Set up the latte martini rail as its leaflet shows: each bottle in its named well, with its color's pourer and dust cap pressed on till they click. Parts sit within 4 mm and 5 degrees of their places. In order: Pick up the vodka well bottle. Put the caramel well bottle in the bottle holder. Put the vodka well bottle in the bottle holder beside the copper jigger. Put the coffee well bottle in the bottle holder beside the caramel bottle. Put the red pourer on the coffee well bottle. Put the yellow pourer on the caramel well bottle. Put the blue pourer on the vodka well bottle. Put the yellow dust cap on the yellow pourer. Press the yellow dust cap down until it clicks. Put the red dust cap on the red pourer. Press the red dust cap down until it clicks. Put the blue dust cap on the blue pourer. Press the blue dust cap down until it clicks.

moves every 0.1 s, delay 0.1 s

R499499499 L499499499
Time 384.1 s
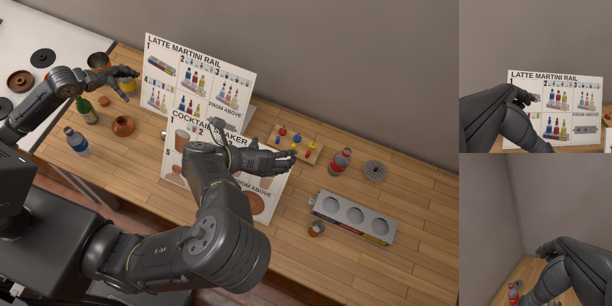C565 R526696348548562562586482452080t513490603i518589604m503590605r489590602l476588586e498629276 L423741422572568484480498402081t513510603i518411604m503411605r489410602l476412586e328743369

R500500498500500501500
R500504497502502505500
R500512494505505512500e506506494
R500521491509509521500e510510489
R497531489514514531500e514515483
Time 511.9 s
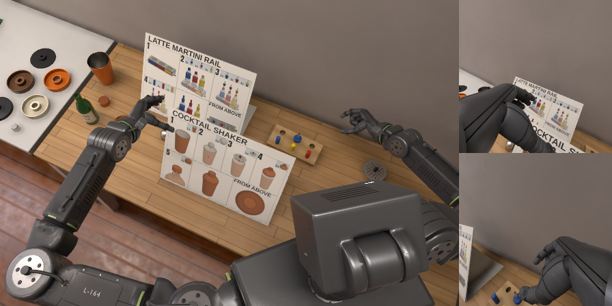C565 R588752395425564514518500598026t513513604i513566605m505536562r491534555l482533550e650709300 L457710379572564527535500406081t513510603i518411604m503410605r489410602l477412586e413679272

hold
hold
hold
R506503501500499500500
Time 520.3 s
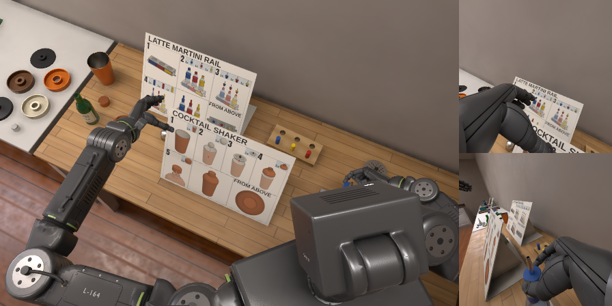C565 R587756345426565480474500597014t513521604i512558605m505537552r492535547l482535543e650703266 L457710379572564527535500406081t513510603i518411604m503410605r489410602l477412586e413680273

R497504498499500500500
R494507498499500499500e496507501
R493510498e494510500
R494511498499500499500t500510497i502490498r500501500e492512498
R496511498e493511499
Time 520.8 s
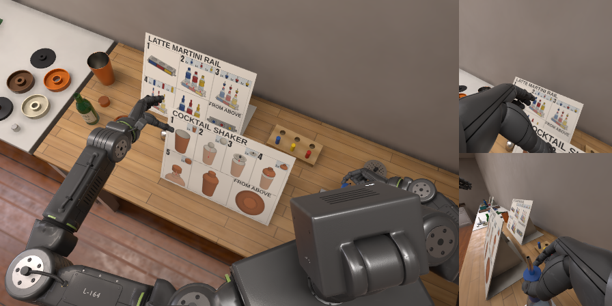C565 R586758344427565479474501597014t513521604i512558605m505537552r492535547l482535543e649704266 L457710379572564527535500406081t513510603i518411604m503410605r489410602l477412586e413680273

R498510499e494509500
R499509499
R500509499
hold
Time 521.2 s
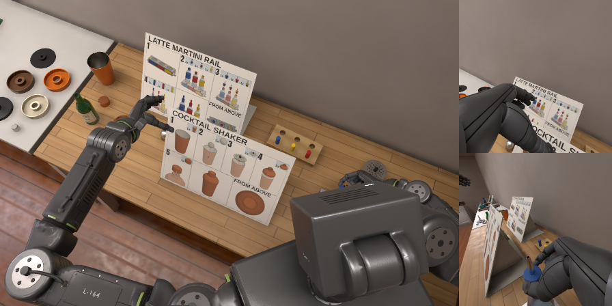C565 R585761344427565479474502596014t513521604i513558605m505537552r492536547l482535543e647707266 L457710379572564527535500406081t513510603i518411604m503410605r489410602l477412586e413679273

hold
R500501499
hold
hold
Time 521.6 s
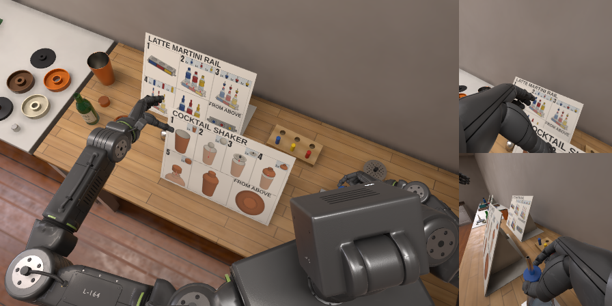C565 R585763344427565479474502596014t513521604i513558605m505537552r492536547l482535543e646708266 L457710379572564527535500406081t513510603i518411604m503410605r489410602l477412586e413679273

hold
R500504499t501512497i501488497m500500501
R500508499t502520494i503480494l500500501
R500510499t503525491i504475491
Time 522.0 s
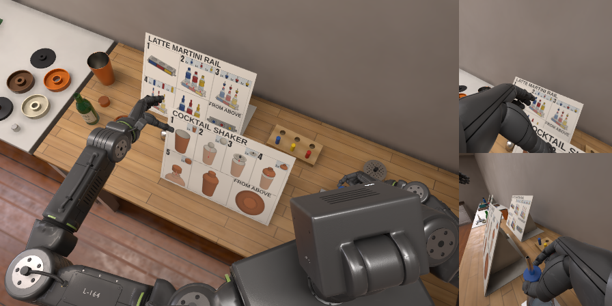C565 R585764344427565479474502596014t513521604i513558605m505537553r492536547l482535543e646708266 L457710379572564527535500406081t513510603i518411604m503410605r489410602l477412586e413679273

R500510499t503526491
R500509499
R500510499m500500499l500500499
Ri496476490
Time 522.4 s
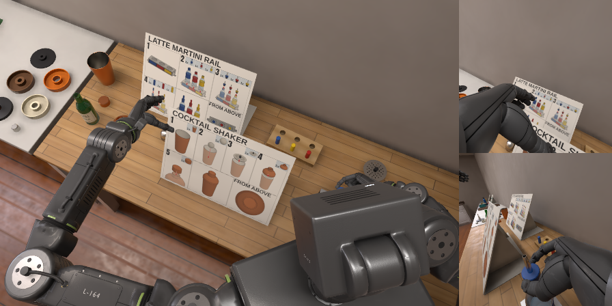C565 R585766344427565479474502596013t515522604i521557605m505537553r492536547l482535543e645710266 L457710379572564527535501406081t513510603i518411604m503410605r489410602l477412586e413679273

hold
hold
R500504499
R500501499
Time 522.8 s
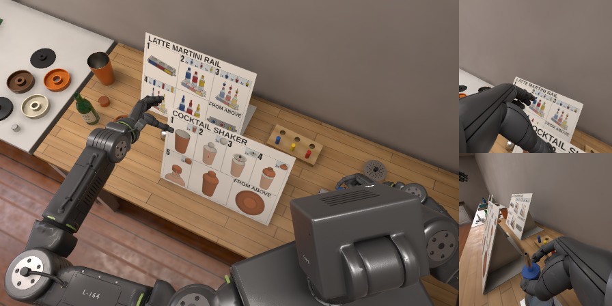C565 R585767344427565479474502596012t517522604i520556605m505537552r492536547l481535543e644711266 L457710379572564527535501406081t513510603i518411604m503410605r489410602l477412586e413679273

R500496499t500525491
R499493499
R499490499
R499491499t503526490
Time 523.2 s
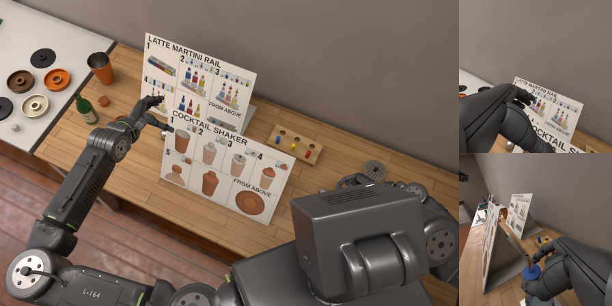C565 R585766344427565479474502596012t515522604i519556605m505537552r492536547l481535542e645710266 L457710379572564527535500406081t513510603i518411604m503410605r489410602l477412586e413680273

hold
hold
Rt505525490
hold
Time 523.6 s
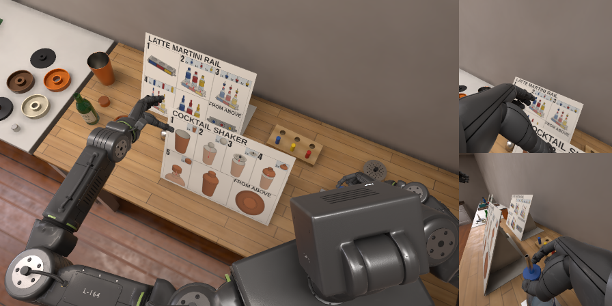C565 R585764344427565479474502596012t514522604i519557605m505537552r492536547l481535542e645709266 L457710379572564527535501406081t513510603i518411604m503410605r489410602l477412586e413679273

hold
R501502499t506528489i499472488
R501506499t506529488i499471487
R500508499i500472488
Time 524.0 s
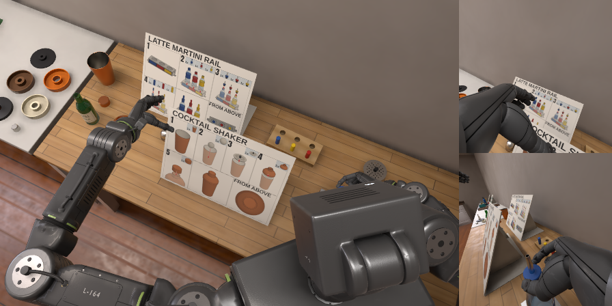C565 R585765344427565479474502596012t515522604i515557605m505537552r492536547l481535542e645709266 L457710379572564527535500406081t513510603i518411604m503410605r489410602l477412586e413679273

R500508498i504474489
R501508498
R501510498
R500511498
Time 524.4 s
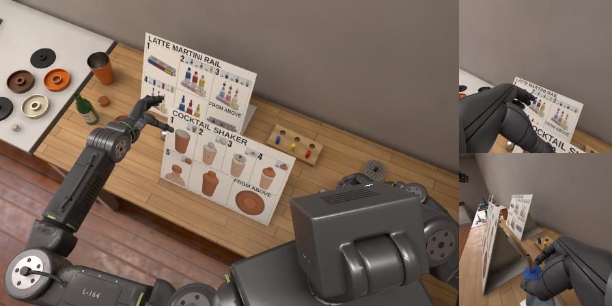C565 R585766344427565479474501597012t517522604i514556605m505537552r492536547l481535542e644711266 L457710379572564527535501406081t513510603i518411604m503410605r489410602l477412586e413679273

R500512499
hold
Rt499528488i504476490
Rt496523490i504478491
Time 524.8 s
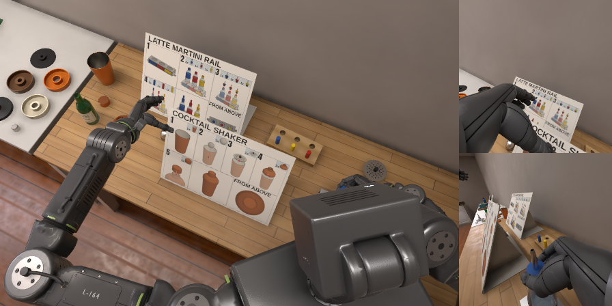C565 R585769344427565479474501596003t522529602i513551603m505538552r492536547l481535542e643712266 L457710379572564527535500406081t513510603i518411604m503410605r489410602l477412586e413680273

hold
R502500499
R502496499
R502493499t494524489i504477489m500500501
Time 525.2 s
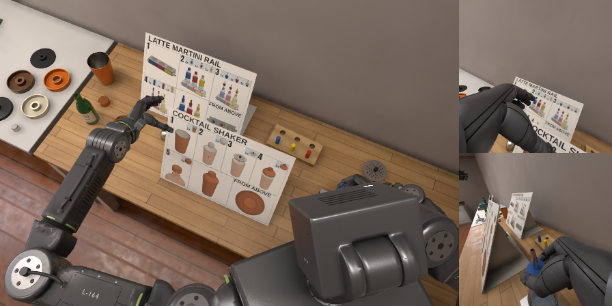C565 R584769344427565479474501596003t522528602i513551604m505538552r492536547l481535542e643712266 L457710379572564527535501406081t513510603i518411604m503410605r489410602l477412586e413680273

R502490499
R501488499
R501488498
R500491499t494524489
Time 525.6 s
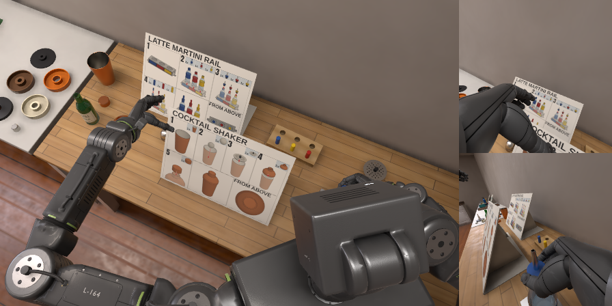C565 R585766344427565479474502596004t520528603i514551604m505538552r492536547l481535542e644711266 L457710379572564527535500406081t513510603i518411604m503410605r489410602l477412586e413679273

hold
hold
hold
R500503499
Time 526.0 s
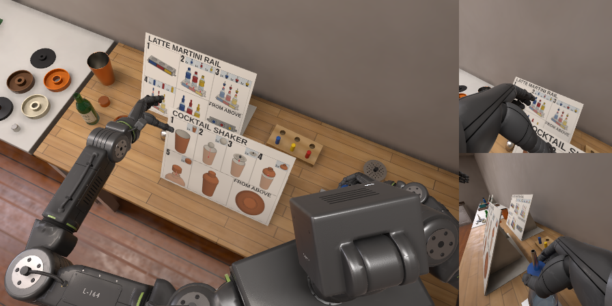C565 R585765344427565479474502596002t518529602i514550604m505538551r492536547l481535542e645710266 L457710379572564527535500406081t513510603i518411604m503410605r489410602l477412586e413679273

R498508498
R497511498t495523490i504477489
R497512499t497517493i502482492
R498509499t499506498i501494498m500500501
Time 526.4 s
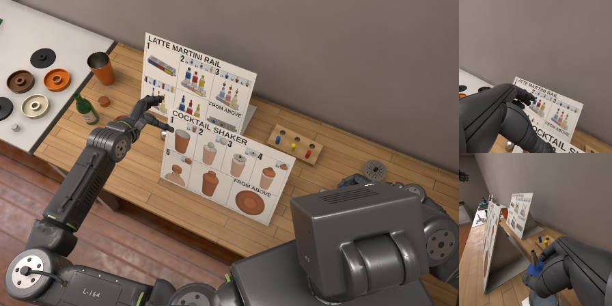C565 R584768344427565479474502596003t518529603i514550604m505539551r492536547l481535542e644711266 L457710379572564527535500406081t513510603i518411604m503410605r489410602l477412586e413679273

Rt501500500i500501500
Rt500499500i498502500
Rt499499500i499502500
Rt499498500i499502500
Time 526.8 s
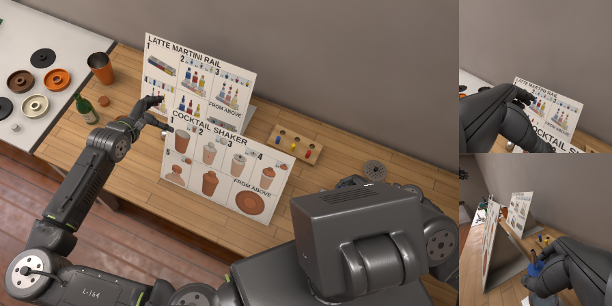C565 R583769344427565479474502596006t519526603i515552604m505539552r492536547l481535542e643712266 L457710379572564527535500406081t513510603i518411604m503410605r489410602l477412586e413679273

Rt498494500i499506500m500500502r500500501l500500501
Rt495486501i498514501m500498506r500498503l500499503
Rt494486501i498516500m500498509r500498505l501498505
R500499499t496491501i499511500m500499506r500499503l500499503
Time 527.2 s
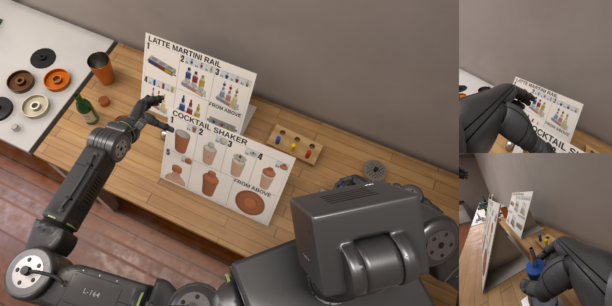C565 R584769344427565479474502596019t516518604i513562605m505538555r492535549l481534544e643712266 L457710379572564527535500406081t513510603i518411604m503410605r489410602l477412586e413679273

Ri500502500m500499506r500500502l500500502
Rt499500500m500500505r500500502l500500501
Rm500500506
Rl501500501
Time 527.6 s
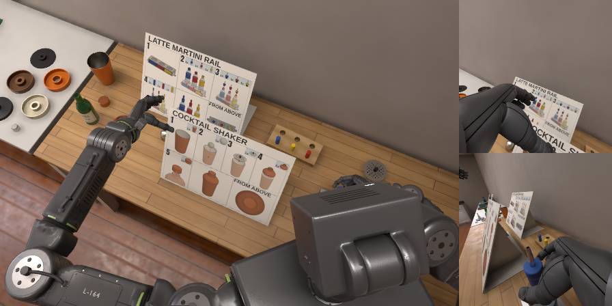C565 R584769344427565479474502596027t513512604i513567605m505536563r492534552l481533547e643712266 L457710379572564527535501406081t513510603i518411604m503410605r489410602l477412586e413679273

Rr500499503l501500503
Rm499500502r500500502l501499502
Rl500500501
Rl500500501
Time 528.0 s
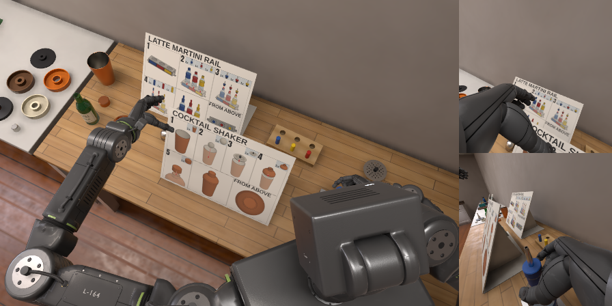C565 R584769344427565479474502596027t513512604i513567605m505536566r492534555l482533550e643712266 L457710379572564527535500406081t513510603i518411604m503410605r489410602l477412586e413679273

hold
Rm501500500
Rm500500499
R500500499m501500499
R500501499m500500498
Rm500500498
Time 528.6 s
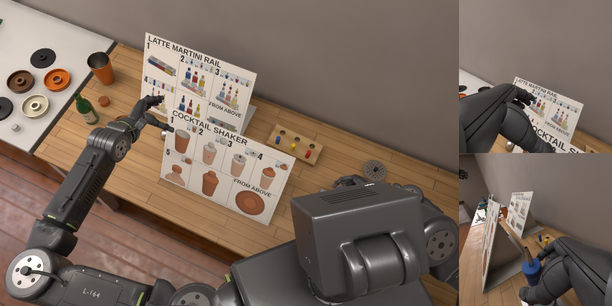C565 R584769344427565479474502596027t513512604i513567605m505536566r492534555l482533550e643712266 L457710379572564527535500406081t513510603i518411604m503410605r489410602l477412586e413679273

Rm500500497
Rm500501497
hold
hold
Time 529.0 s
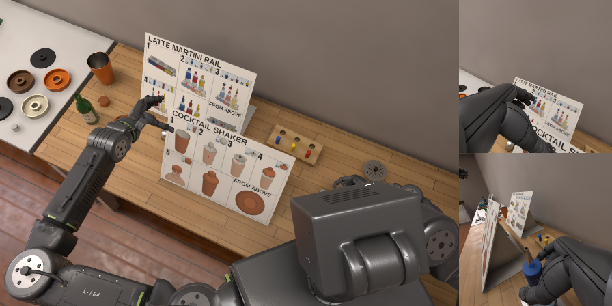C565 R584770344427565479474502596027t513512604i513567605m505536562r492534555l482533550e643712266 L457710379572564527535500406081t513510603i518411604m503410605r489410602l477412586e413679273

hold
R504492500
R508484501
R518476504
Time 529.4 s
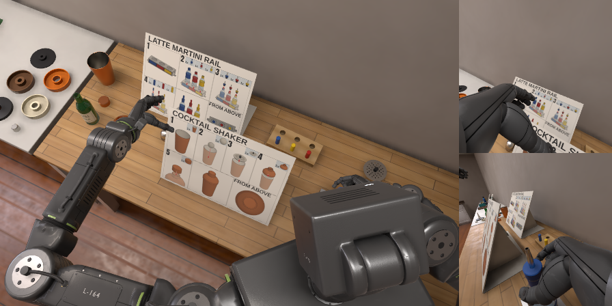C565 R584769344427565479474502596027t513512604i513567605m505537561r492534555l482533550e643712266 L457710379572564527535500406081t513510603i518411604m503410605r489410602l477412586e413679273

R525473509t500503500i500497500m500500501e514483503
R522478523t500505500i500495500
R514485539
R504496554500499499500t500504500i500495500
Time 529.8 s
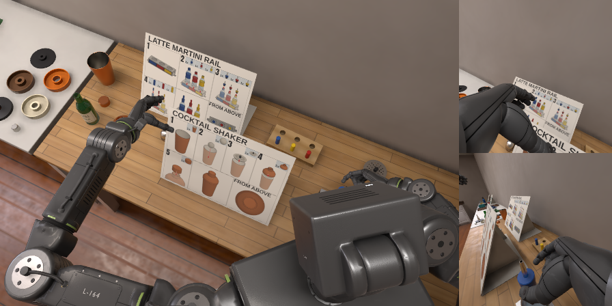C565 R590762347427565479474502597024t513514604i513565605m505537562r492534555l482533550e647708267 L457710379572564527535501406081t513510603i518411604m503410605r489410602l477412586e413680273

R499504563501497499500t500504500i500496500
R501512567502494497500i500496500l500500499
R504519567503492496500t500513497i501487497m500499498r500500498l500500498
R505525565503491495500t500501500i500499500m500499500r500499500l500500499
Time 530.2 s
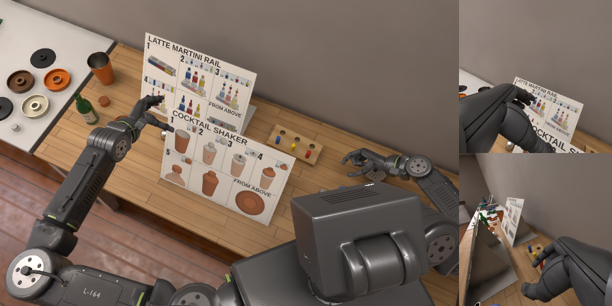C565 R590762365428565477471502596017t513519604i513560605m505537562r492534555l482533550e648712284 L457710379572564527535500406081t513510603i518411604m503410605r489410602l477412586e413680273

R501529563503490495500t501509498i501491498m500500499r500500499l500500499
R489533557503492496500t500495501i499506501m500500501r500500501l500500501
R476536551503494496500i499505501
R462538543
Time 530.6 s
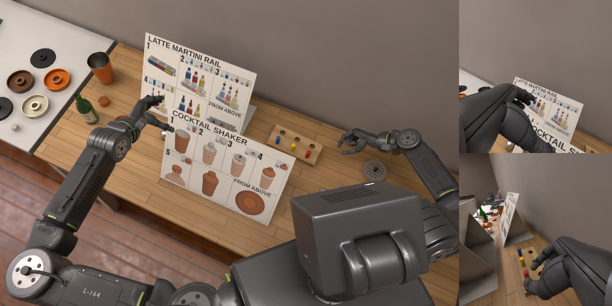C565 R591771385433569471461501592006t513526603i514552604m505536561r492534554l482533549e640720306 L458710379572564527535501406081t513510603i518411604m503410605r489410602l477412586e413680273

R454537536m500500501
R451535529501499498500
R454532525
R462526519
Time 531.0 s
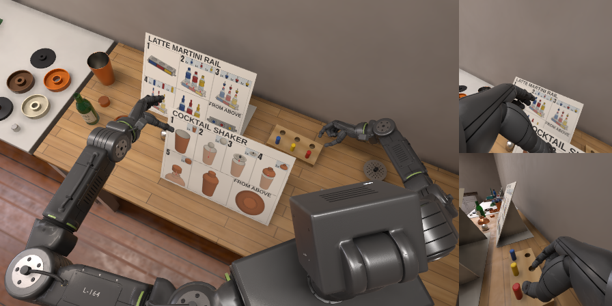C565 R579783397435570470458500591015t513520604i513559605m505536562r492534555l482533550e625727321 L457710379572564527535500406081t513510603i518411604m503410605r489410602l477412586e413679273

R471519514
R482511508
hold
hold
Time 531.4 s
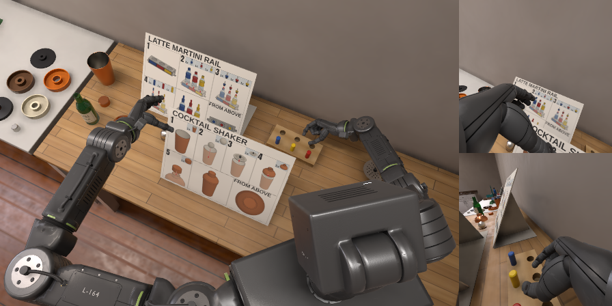C565 R568790403436571470458500591015t513520604i513559605m505536563r492534555l482533550e613729328 L457710379572564527535500406081t513510603i518411604m503410605r489410602l477412586e413679272

R500500499
hold
hold
R496505496499502503500
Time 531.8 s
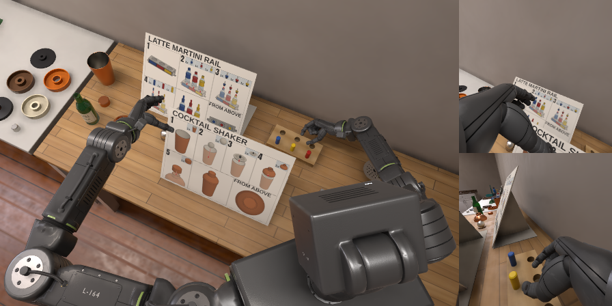C565 R567791403436571470458500591015t513520604i513559605m505536563r492534555l482533550e612729329 L457710379572564527535501406081t513510603i518411604m503410605r489410602l477412586e413679272

R491510494498504505500
R485515491498506506500
R482516490498507506500
R483516490498505505500
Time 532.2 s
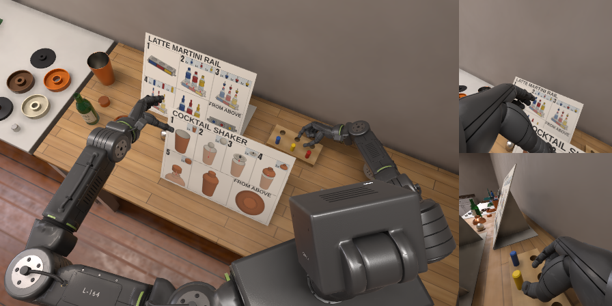C565 R564794401432567472462500592015t513520604i513559605m505536563r492534555l482533550e610730328 L457710379572564527535500406081t513510603i518411604m503410605r489410602l477412586e413679272

R485514491
R486512492499502502500
R487510494
R491507496
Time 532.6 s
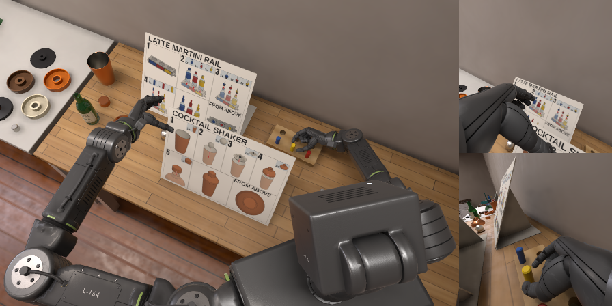C565 R559798399428564473465500594015t513520604i513559605m505536563r492534555l482533550e606732327 L457710379572564527535500406081t513510603i518411604m503410605r489410602l477412586e413679272

hold
hold
hold
Rt500502501i500497500
Rt500504501i500495500
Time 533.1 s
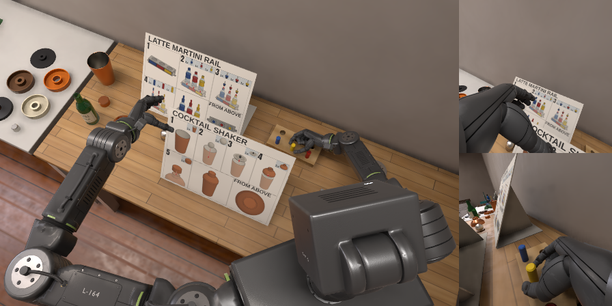C565 R558800398428564474466500594015t513520604i513559605m505536563r492534555l482533550e604733327 L457710379572564527535500406081t513510603i518411604m503410605r489410602l477412586e413679272

Rt500504500i500495500
Rt499505500i500494500
Rt500505500i501494500
Ri501494500
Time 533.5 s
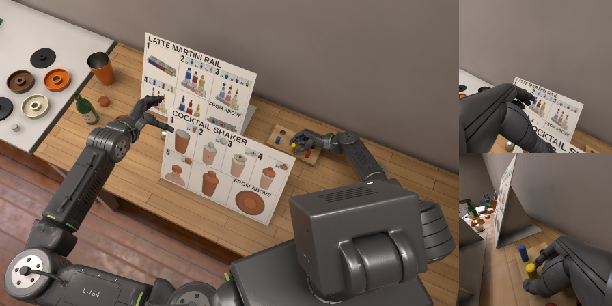C565 R558800398428564474466500594007t513525605i513553606m505536563r492534555l482533550e604733327 L457710379572564527535500406081t513510603i518411604m503410605r489410602l477412586e413679272

Rt500505500
Rt500503499i500496499
Rt501508497i501492497m500500498r500500499l500500499
Ri501491497m500500497r500500497l501500498
